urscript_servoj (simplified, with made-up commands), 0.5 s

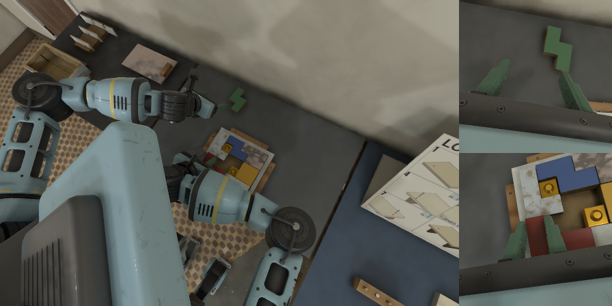R joints 105 2 -91 107 -146 102 100, 475 72 45, 63 1 -77, 1 -100 -1, 28. L joints 125 36 -105 100 -129 60 74, 653 159 71, 63 -5 -77, -9 -100 0, 75. Torso joints 326. Base. Camera 370 -159 746, 21 24 -95, 52 -85 -10
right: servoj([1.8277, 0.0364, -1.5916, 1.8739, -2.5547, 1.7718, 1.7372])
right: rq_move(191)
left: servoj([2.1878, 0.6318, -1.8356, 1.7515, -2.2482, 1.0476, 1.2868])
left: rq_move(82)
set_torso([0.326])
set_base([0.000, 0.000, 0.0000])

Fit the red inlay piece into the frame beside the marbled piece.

right: servoj([1.8760, 0.0312, -1.6654, 1.8620, -2.5168, 1.7156, 1.8011])
right: rq_move(211)
